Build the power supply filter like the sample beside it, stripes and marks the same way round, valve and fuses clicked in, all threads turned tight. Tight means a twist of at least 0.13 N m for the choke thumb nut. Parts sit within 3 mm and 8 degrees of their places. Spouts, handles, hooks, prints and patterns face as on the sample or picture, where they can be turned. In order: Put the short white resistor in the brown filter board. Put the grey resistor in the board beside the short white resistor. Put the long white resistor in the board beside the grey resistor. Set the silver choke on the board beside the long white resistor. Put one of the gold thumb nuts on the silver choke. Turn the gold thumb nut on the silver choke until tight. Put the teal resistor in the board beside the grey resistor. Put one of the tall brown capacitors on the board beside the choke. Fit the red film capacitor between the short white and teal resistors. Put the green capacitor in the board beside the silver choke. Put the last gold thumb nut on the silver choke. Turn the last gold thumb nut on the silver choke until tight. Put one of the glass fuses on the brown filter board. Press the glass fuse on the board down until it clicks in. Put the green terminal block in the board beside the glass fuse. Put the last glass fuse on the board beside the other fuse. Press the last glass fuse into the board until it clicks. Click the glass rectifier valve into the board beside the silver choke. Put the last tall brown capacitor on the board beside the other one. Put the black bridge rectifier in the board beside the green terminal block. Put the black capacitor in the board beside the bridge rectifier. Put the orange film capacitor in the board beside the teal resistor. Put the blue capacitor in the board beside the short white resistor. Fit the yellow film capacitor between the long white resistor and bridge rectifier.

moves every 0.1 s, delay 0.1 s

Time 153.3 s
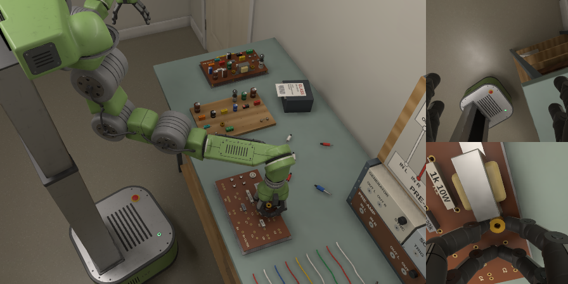C552 R547779391499600492600500496012t518487646i518515646m482506644r482495644e472709413 L410742607500600500600500498126t518574647i518426647m482426647r482574647e385700536

R498499500500511500500t500499500m500501500r500499500
R503499499500476500500t500498500i500501500m500502500r500499500
R506499499500453499500t500498500i500502500m500502500r500498500
R507499500500444499500t500497500i500503500m500503500r500497500
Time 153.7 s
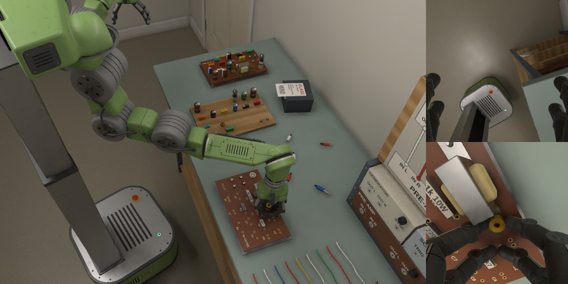C552 R547779391499600492600500493016t518484646i518517646m482508644r482493644e473708413 L410742607500600500600500498126t518574647i518426647m482426647r482574647e385700536

R507499502500442500500
R506500504500442500500t500503500i500497500m500503502r500496502
R505499505500446500500t500505500i500495500
R503500504500456500500m500502502
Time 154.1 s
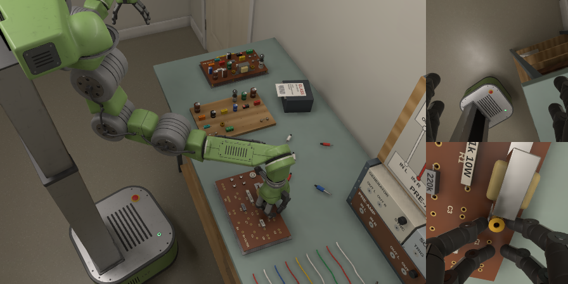C552 R550779392505600494574500568017t518484647i518517647m482512645r482489645e472711413 L410742607500600500600500498126t518574647i518426647m482426647r482574647e385700536

R500499501500489500500t500503499i500495498m500497499r500503499
R497499497500524500500t500511495i500485493m500486494r500514494
R494499495500548500500t500517491i500476488m500477488r500523488
R492499495500556499500t500515492i500478489m500483491r500517491
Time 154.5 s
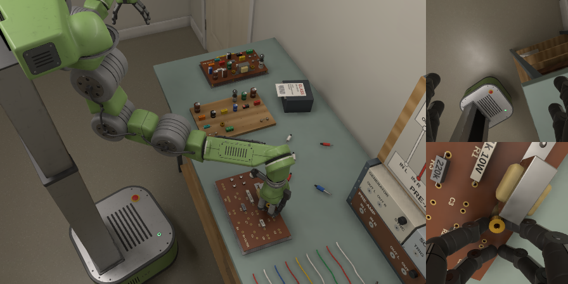C552 R550779392505600495572500569013t518486646i518515646m482506644r482494643e472712413 L410742607500600500600500498126t518574647i518426647m482426647r482574647e385700536

R491499496500558499500t500515493i500478490
R491498498500558500500t500511496i500483494m500488495r500512495
R491498500500554501500t500504499i500494498m500496498r500504498
R493499501500544500500t500499500i500501500m500501500r500499500
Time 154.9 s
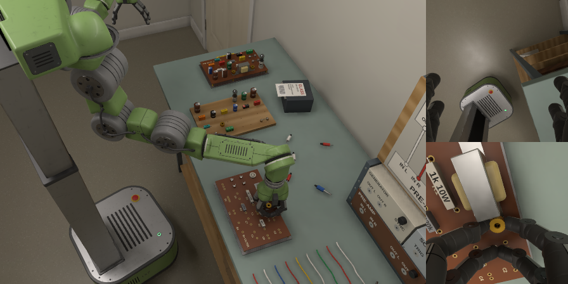C552 R547779391500600492600500495012t518487646i518515646m482506644r482495643e472709413 L410742607500600500600500498126t518574647i518426647m482426647r482574647e385700536

R498499500500511500500t500499500m500501500
R502499499500476500500t500498500i500501500m500501500r500498500
R506499499500452500500t500498500i500502500m500502500r500498500
R507499500500444500500t500498500i500502500r500498500
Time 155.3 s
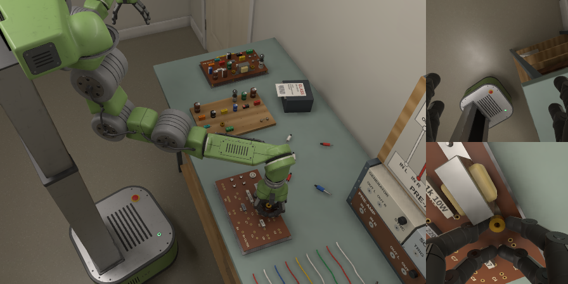C552 R547779391500600492600500493017t518484646i518517646m482508644r482492644e472707413 L410742607500600500600500498126t518574647i518426647m482426647r482574647e385700536

R507500502500442500500m500502500
R506500504500442500500t500502500i500498500m500504503r500496503
R505500505500446500500t500504500i500496500
R503499504500456500500
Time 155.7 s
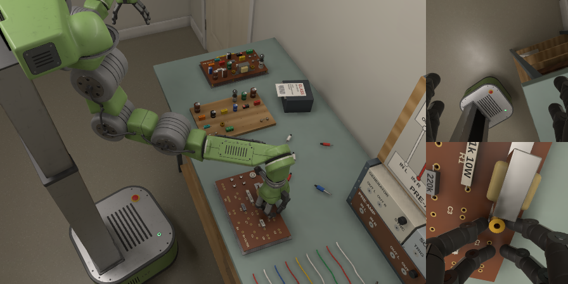C552 R550779392505600494574500568017t518484646i518517646m482512646r482489645e472711413 L410742607500600500600500498126t518574647i518426647m482426647r482574647e385700536

R500499501500489500500t500501500i500499500m500499500
R497499497500525500500t500507497i500489496m500488495r500511495
R494499495500548499500t500514493i500479490m500479489r500521489
R493499495500555499500t500516492i500476488m500479488r500522488
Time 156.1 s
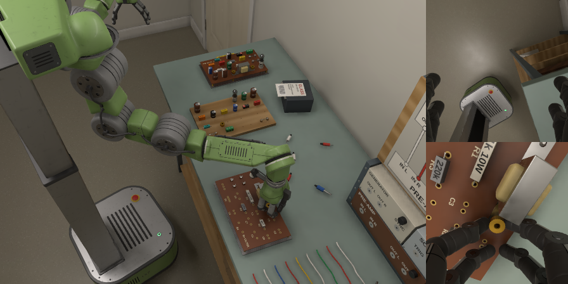C552 R550779392505600494573500568013t518486646i518515646m482507644r482493644e472711413 L410742607500600500600500498126t518574647i518426647m482426647r482574647e385700536

R491499496500557500500t500516493i500478490m500483492r500517492
R491498498500558500500t500512495i500483493m500487494r500513494
R491498500500554500500t500504498i500494498m500496498r500504498
R493499500500544500500t500499500i500501500m500501500r500499500
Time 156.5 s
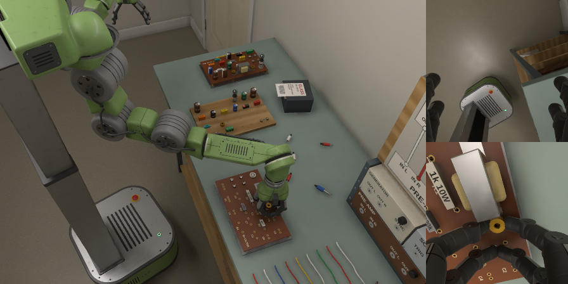C552 R547779391500600492600500495012t518487646i518514646m482505644r482494644e472708413 L410742607500600500600500498126t518574647i518426647m482426647r482574647e385700536

R498499500500506500500t500498500i500501500r500499500
R504499499500466500500t500498500i500501500m500502500r500498500
R507499499500443500500t500498500i500502500r500498500
R507499501500438500500t500498500m500502500
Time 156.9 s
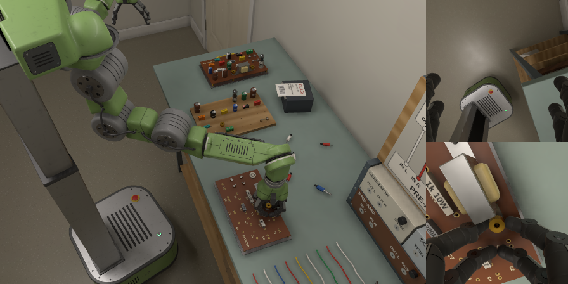C552 R547779391500600492600500502017t518484646i518517646m482508644r482492644e472707413 L410742607500600500600500498126t518574647i518426647m482426647r482574647e385700536

R507499503500439500500t500500499
R506500504500443500500t500499500m500506501r500494501
R504500503500462500500m500508502r500493502
Rm500508502r500493502
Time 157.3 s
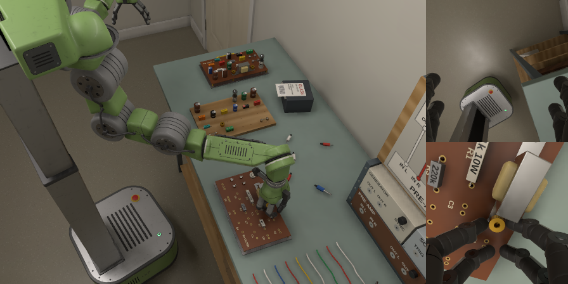C552 R550779393506600494567500574020t518483646i518518646m482512645r482488645e472711413 L410742607500600500600500498126t518574647i518426647m482426647r482574647e385700536

Ri500501500r500495501
Rt500499501m500503501
Rt500501501i500498501m500498501r500502501
R498499500500499500500t500504500i500496500m500496500
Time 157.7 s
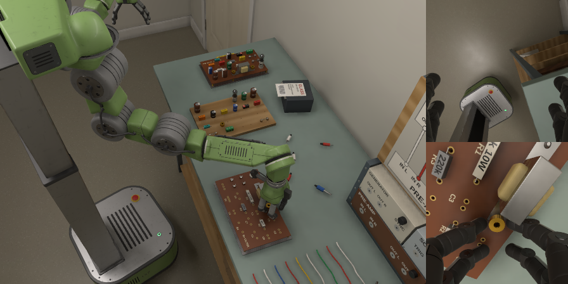C552 R551779393506600495562500578021t518481646i518519646m482518646r482482646e472711413 L410742607500600500600500498126t518574647i518426647m482426647r482574647e385700536

R498499500500500500500t500505500i500495500m500495500r500504500
R498499499501508500500t500503499i500496498m500496498r500504498
R497499498501518500500t500508497i500487495m500488495r500513495
R495499497500535500500t500515493i500477489m500479490r500522490
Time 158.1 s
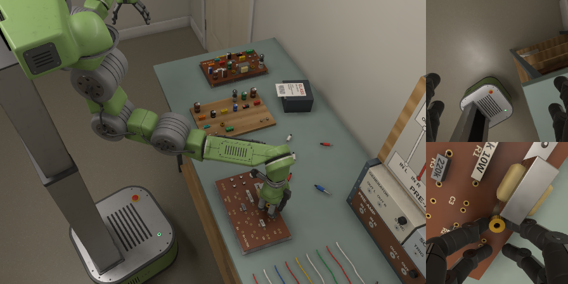C552 R550779393506600495567500574014t518485646i518516646m482512646r482487646e472711413 L410742607500600500600500498126t518574647i518426647m482426647r482574647e385700536

R493499496499549500500t500519491i500472486m500476488r500524488
R491499497500557500500t501518491m500482490r500518490
R491498498500557500500t501514494i500479491m500486493r500514493
R491498499500554500500t500505498i500493497m500495498r500505498e502497500
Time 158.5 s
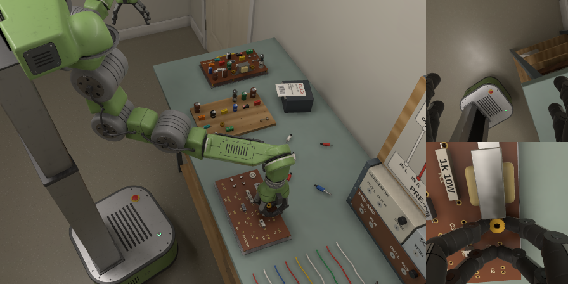C552 R548779391501600492599500515011t518487646i518514646m482505643r482495643e472708413 L410742607500600500600500498126t518574647i518426647m482426647r482574647e385700536

R492498501500544500500t499499500i500501500m500501500r500499500
R497499500500512500500t499498500i500501500m500502500r500499500
R502499499500476500500t500498500i500501500m500502500r500498500
R506499499500452500500t500498500i500501500m500502500r500498500
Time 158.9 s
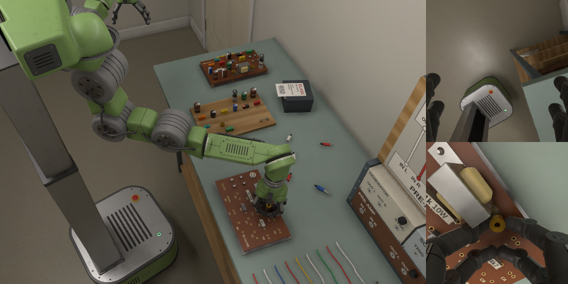C552 R546779391498600492597500477015t518485646i518516646m482508643r482493644e472707413 L410742607500600500600500498126t518574647i518426647m482426647r482574647e385700536

R507499500500444500500t500498500i500502500m500502500r500498500
R507500502500442500500t500499500i500502499
R506500504500442500500t501502501i500497500m500504503r500496503
R505499505500446500500t501504500i500496500
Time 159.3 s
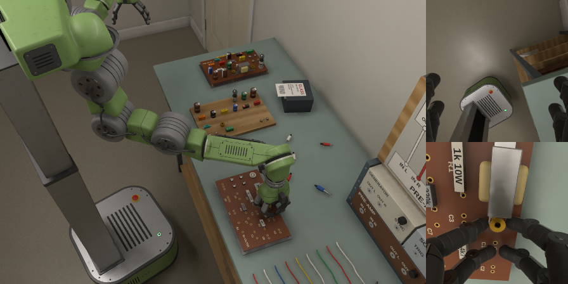C552 R549779392504600493585500552019t518483646i518518646m482510644r482491644e472710413 L410742607500600500600500498126t518574647i518426647m482426647r482574647e385700536

R504499504500456499500
R500500501501489499500t500503499i500496499m500498499r500503499
R497499497500524500500t500511496i500485494m500486494r500514494
R494499495500548500500t500518492i500476488m500477488r500523488
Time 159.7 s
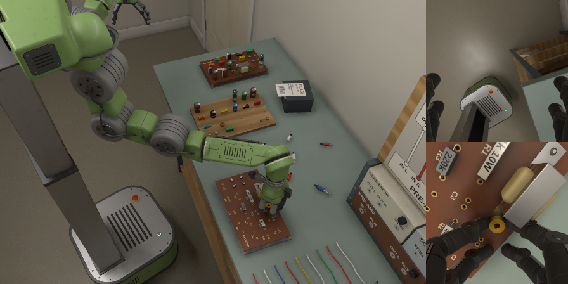C552 R550779393507600496560499580014t519485647i518516647m482511645r482489646e471713413 L410742607500600500600500498126t518574647i518426647m482426647r482574647e385700536

R493499495500556500500t500518491i500474487m500479489r500521488
R492499496500558500500t500516492i500477489m500484492r500517491
R491499497500558500500t500511495i500483493m500489495r500511495
R491499499500555500500t500504499i500494498m500496499r500504499
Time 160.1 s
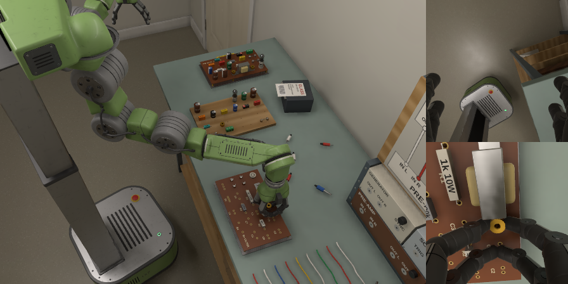C552 R548779391501600492599500515011t519487646i518515646m482506643r482495643e472709413 L410742607500600500600500498126t518574647i518426647m482426647r482574647e385700536

R493499500500545500500t500499500i500501500m500501500r500499500
R498499500500511500500t500499500i500501500
R503499499500475500500t500498500i500502500m500502500r500499500
R506499500500452500500t500498500i500502500m500502500r500498500
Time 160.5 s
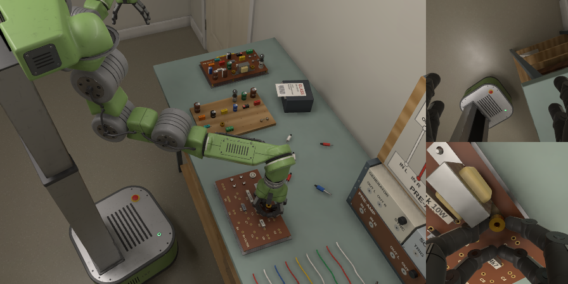C552 R546779391498600492597500477016t518485646i518517646m482507644r482493644e473706413 L410742607500600500600500498126t518574647i518426647m482426647r482574647e385700536

R507499501500444500500t500497500i500503500m500503500r500497500
R507500502500442500500
R506500503500442500500t500503500i500498500m500504503r500496503
R505499504500446500500t500505500i500496500
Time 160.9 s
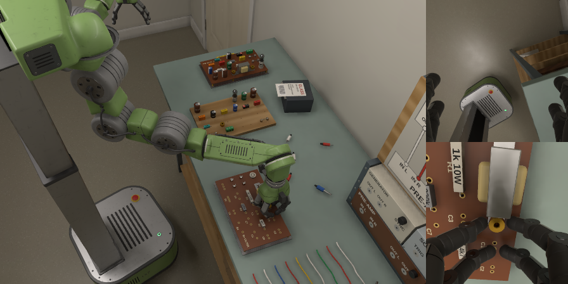C552 R549779392504600493586500552021t518482647i518519646m482510644r482490644e472710413 L410742607500600500600500498126t518574647i518426647m482426647r482574647e385700536

R503499504500455500500
R500499501500489499500t500499500i500496500
R496500497500525500500t500505498i500495498m500494498r500506498
R494500495500548500500t500511495i500486494m500485493r500515493
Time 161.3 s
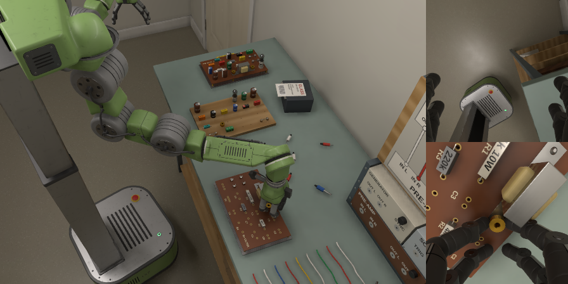C552 R551779393507600495560500580016t519485647i518516647m482513647r482488647e471712413 L410742607500600500600500498126t518574647i518426647m482426647r482574647e385700536

R493499495500556500500t500517493i500479490m500479490r500521489
R492499496500558499500t500514494i500481492m500485493r500515493
R491498498500557500500t500510496i500486495m500490496r500510496
R491499499500554500500t500503499i500495499m500497499r500503499
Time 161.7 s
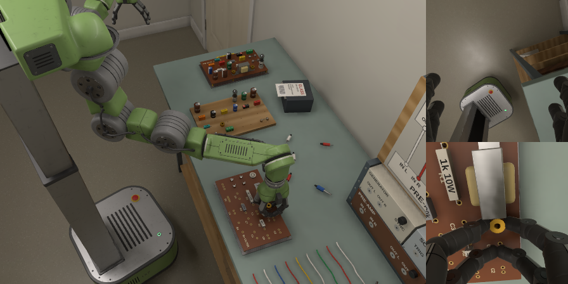C552 R548779391502600492599500515012t518487646i518515646m482506644r482495644e472709413 L410742607500600500600500498126t518574647i518426647m482426647r482574647e385700536

R493499500500545500500t500499500i500501500m500501500r500499500
R498499500500512500500t500498500m500502500r500499500
R503499499500476500500t500498500i500502500m500502500r500498500
R506499499500452500500t500498500i500502500m500502500r500498500
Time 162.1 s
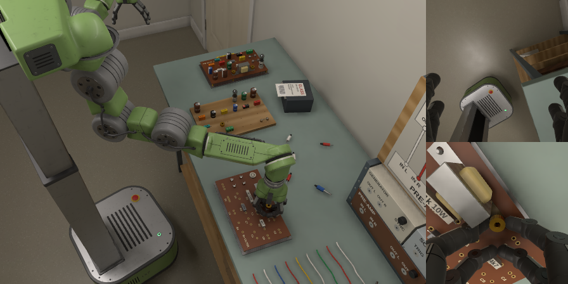C552 R546779391498600492597500477016t518485646i518517646m482508644r482493645e473706413 L410742607500600500600500498126t518574647i518426647m482426647r482574647e385700536

R507499500500444500500t500497500i500503500m500503500r500497500
R506500502500442500500i500502500
R506500504500442500500t500503500i500498500m500503502r500496502
R505500505501445500500t500505500i500496500
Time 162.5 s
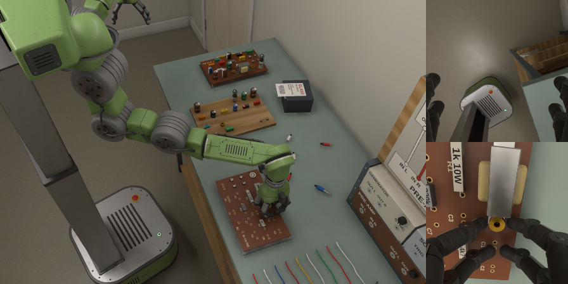C552 R549779392504600493586500552021t518482647i518519646m482511644r482490645e472709413 L410742607500600500600500498126t518574647i518426647m482426647r482574647e385700536

R504499504501456500500i500496500
R500499501500489500500t500500499i500496501
R497499497500525499500t500505498i500494498m500495498r500506498
R494499495500548500500t500512495i500485493m500485493r500516493
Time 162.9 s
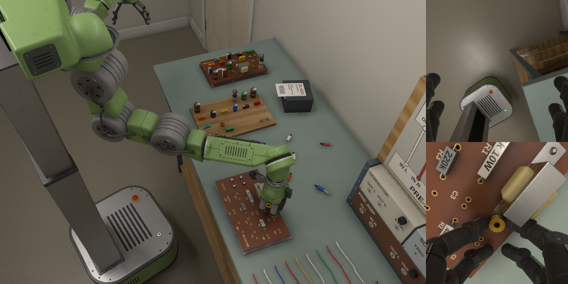C552 R551779393506600495560500580015t518484647i518516647m482512646r482488646e472711413 L410742607500600500600500498126t518574647i518426647m482426647r482574647e385700536

R492499495500556500500t500519492i500476488m500477488r500524488
R491499497500558500500t500518492i500476488m500481490
R491499498500558500500t500513494i500482492m500487493r500513493
R492498500500554500500t500504498i500494498m500496498r500504498
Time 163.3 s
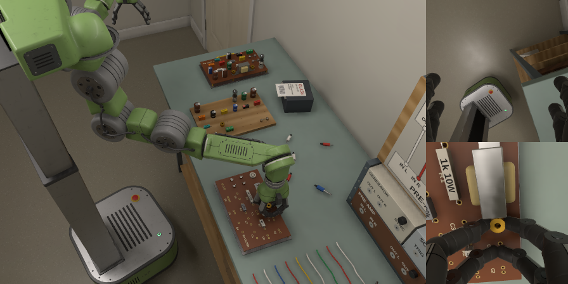C552 R548779391501600492599500515011t518487646i518515646m482506643r482495643e472708413 L410742607500600500600500498126t518574647i518426647m482426647r482574647e385700536

R493498501500544500500t500499500i500501500m500501500r500499500
R497499500500511500500t500498500i500501500m500502500r500498500
R502499499500476500500t500498500i500502500m500502500r500498500
R506499499500453500500t500498500i500502500m500502500r500498500
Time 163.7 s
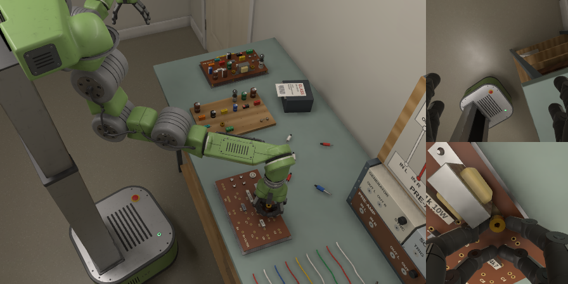C552 R546779391498600492597500477016t518485646i518517646m482508644r482493644e473705413 L410742607500600500600500498126t518574647i518426647m482426647r482574647e385700536

R507499500500444500500t500497500i500503500m500503500r500497500
R507500502500442500500t500498500i500501500m500506501r500492501
R506500503500442500500t500503500i500497500m500503503r500496503
R505500505500445499500i500495500
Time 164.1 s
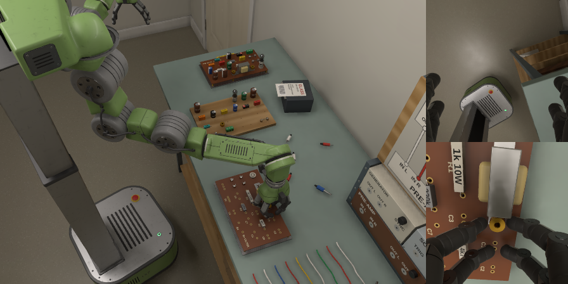C552 R549779392504600493586500552021t518482646i518519646m482512644r482488644e472708413 L410742607500600500600500498126t518574647i518426647m482426647r482574647e385700536

R503499504500455499500t500504500
R500499501500489500500i500497499m500498499r500502499
R497499497500525500500t500509496i500486494m500488494r500513494
R494499495500548500500t500515493i500477489m500480490r500521489
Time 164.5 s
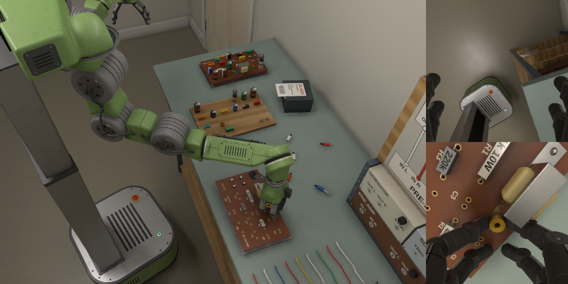C552 R551779393506600495560500580014t518485647i518516647m482512646r482488646e471711413 L410742607500600500600500498126t518574647i518426647m482426647r482574647e385700536

R492499495500556500500t500517492i500476488m500480490r500520489
R491499497500558500500i500476489
R491498498500558500500t500512495i500481492m500487494r500513494
R491499500500554500500t500504498i500494498m500496498r500504498
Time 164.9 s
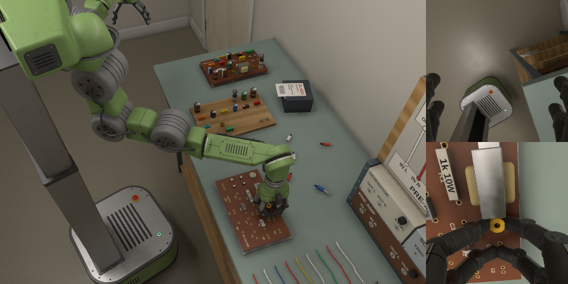C552 R548779391501600492599500515011t518487646i518514646m482505643r482495643e472708413 L410742607500600500600500498126t518574647i518426647m482426647r482574647e385700536

R493499500500544500500t500499500i500501500m500501500r500499500
R498499500500506500500t500499500i500501500m500502500r500499500
R504499499500466500500t500498500i500502500m500502500r500499500
R507499500500443500500t500498500i500502500m500502500r500498500
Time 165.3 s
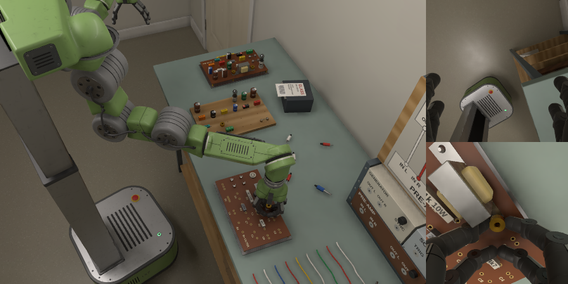C552 R546779391498600492598500482015t518485646i518517646m482508643r482493644e473705413 L410742607500600500600500498126t518574647i518426647m482426647r482574647e385700536

R508499501500438500500t500497500i500502500m500502500r500498500
R507499503500438500500
R506500504500442500500i500501500m500506501r500494501
R503500503500462500500m500507502r500492502
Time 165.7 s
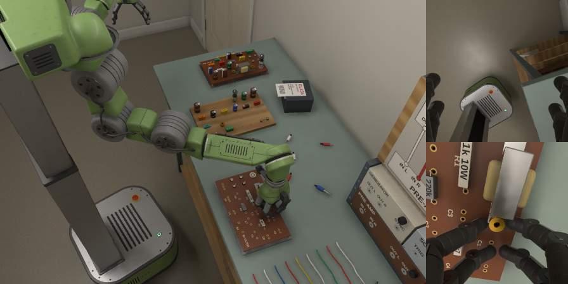C552 R550779392505600494578500562020t518482646i518519646m482510643r482491644e472708413 L410742607500600500600500498126t518574647i518426647m482426647r482574647e385700536

Rt500499500m500507502r500492502
Rm500505502r500495502
Rr500497501
Rt500502500i500498500m500500501r500501501
Rt500504500i500496500m500496500r500504500
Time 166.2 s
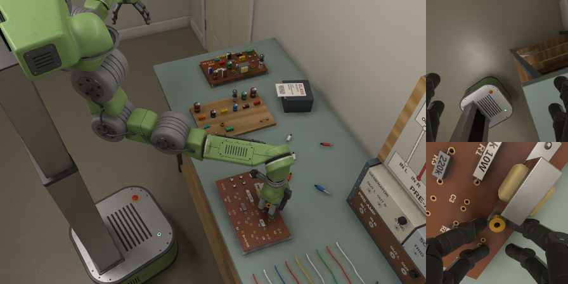C552 R551779393506600495562500578022t518481646i518519646m482518646r482482646e472710413 L410742607500600500600500498126t518574647i518426647m482426647r482574647e385700536

Ri500496500m500496500r500504500
R498499499501507500500t500504500i500495500m500496500r500504500
R497499498500518500500t500503499i500494498m500495498r500505498
R495499496500535500500t500510495i500483492m500485493r500515493
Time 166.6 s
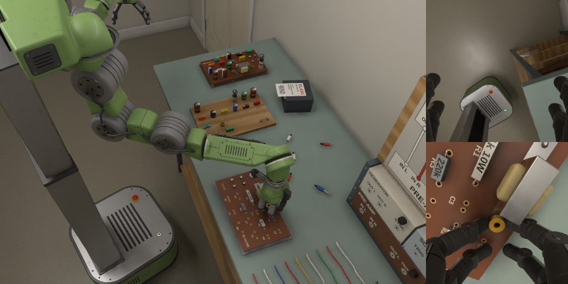C552 R550779393506600495567500574015t518485646i518516647m482514646r482487646e472710413 L410742607500600500600500498126t518574647i518426647m482426647r482574647e385700536

R493499496500549500500t500517491i500473486m500477487r500524487e501497500
R491499496500556499500t500517492i500473486m500480489r500521489e501500500
R491498498500558499500t500512495i500480491m500487494r500513494e501499500
R491498499500554500500t500504499i500493498m500496499r500504499e502499500
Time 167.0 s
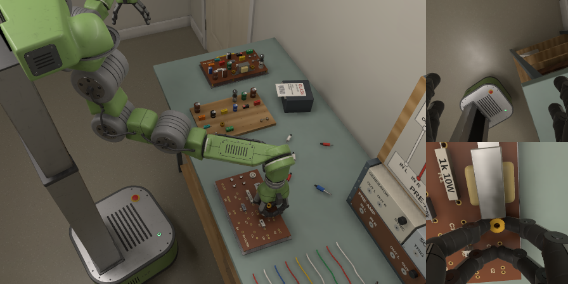C552 R548779391502600492599500515011t518487645i518514646m482506642r482495642e472709413 L410742607500600500600500498126t518574647i518426647m482426647r482574647e385700536

R493498500500545500500t500499500i500501500m500501500r500499500e503499500
R497499500500511500500t500499500i500502500m500501500r500498500
R502499500500475500500t500498500i500502500m500502500r500498500
R506500500500452500500i500502500m500502500r500498500
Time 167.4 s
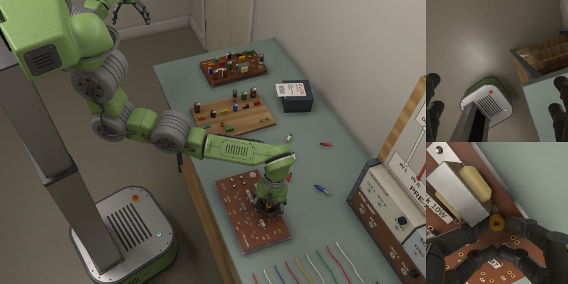C552 R546779391499600492597500477016t518485646i518516646m482508643r482493643e472709413 L410742606500600500600500498126t518574647i518426647m482426647r482574647e385700536

R507500501500445500500
R507499502500442500500
R506499503500442500500t501501501i500498501m500504504r500496504
R505499504500446500500t501503501i500496501m500502504
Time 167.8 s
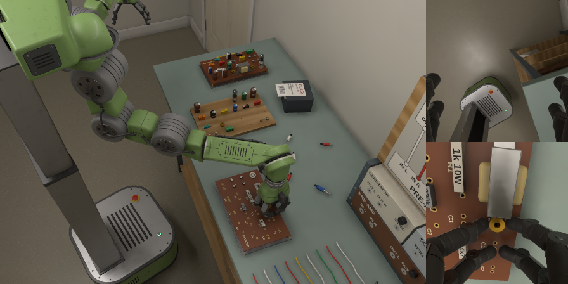C552 R549779392504600493586500552018t518484646i518518646m482510643r482491643e472712413 L410742607500600500600500498126t518574647i518426647m482426647r482574647e385700536

R503500504500456500500t501504500i500495500
R500500501500489500500t500503499i500495498m500497499r500503499
R497500497500525500500t500510495i500483492m500486493r500515493
R494499495500548500500t500516492i500474487m500478488r500524487
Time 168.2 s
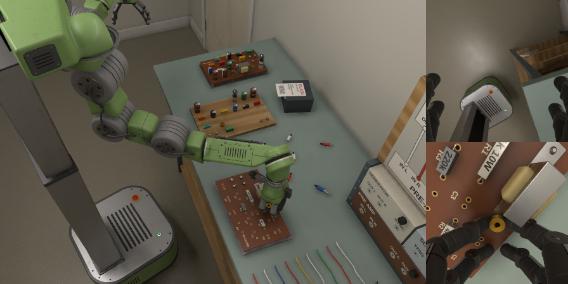C552 R551779393506600495560500580014t519486646i518516647m482510646r482490646e471714413 L410742607500600500600500498126t518574647i518426647m482426647r482574647e385700536

R492499495500555500500t500517491i500474486m500480488r500521488
R491499497500558500500t500518491i500473486m500480488r500520488
R491498498500558500500t500513494i500479490m500485492r500515492
R491498499500554500500t500504499i500493498m500495498r500505498
